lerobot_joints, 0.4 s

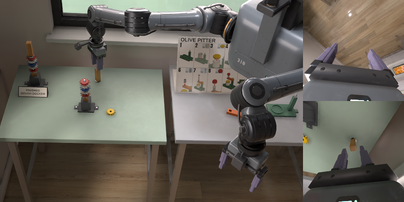R joints 99 25 113 82 65 11 -5, 317 -682 108, 0 0 -100, -23 -97 0, 39. L joints 136 10 -145 58 -84 60 119, 593 245 461, 0 0 -100, 0 100 0, 94. Torso joints 538. Base. Camera 1263 458 1390, -54 -44 -72, -69 72 7
{"right_j1.pos": 98.6, "right_j2.pos": 25.4, "right_j3.pos": 112.7, "right_j4.pos": 81.9, "right_j5.pos": 64.9, "right_j6.pos": 11.5, "right_j7.pos": -5.0, "right_grip.pos": 41, "left_j1.pos": 135.8, "left_j2.pos": 9.6, "left_j3.pos": -144.7, "left_j4.pos": 58.3, "left_j5.pos": -83.7, "left_j6.pos": 59.8, "left_j7.pos": 118.9, "left_grip.pos": 100, "t1.pos": 538.3, "forward.pos": 0.0, "left.pos": 0.0, "turn_left.pos": 0.0}

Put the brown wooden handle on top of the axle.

{"right_j1.pos": 95.3, "right_j2.pos": 26.4, "right_j3.pos": 115.7, "right_j4.pos": 79.4, "right_j5.pos": 63.3, "right_j6.pos": 9.8, "right_j7.pos": -4.9, "right_grip.pos": 41, "left_j1.pos": 135.8, "left_j2.pos": 9.5, "left_j3.pos": -144.7, "left_j4.pos": 58.3, "left_j5.pos": -83.7, "left_j6.pos": 59.8, "left_j7.pos": 118.9, "left_grip.pos": 100, "t1.pos": 538.3, "forward.pos": 0.0, "left.pos": 0.1, "turn_left.pos": 0.0}
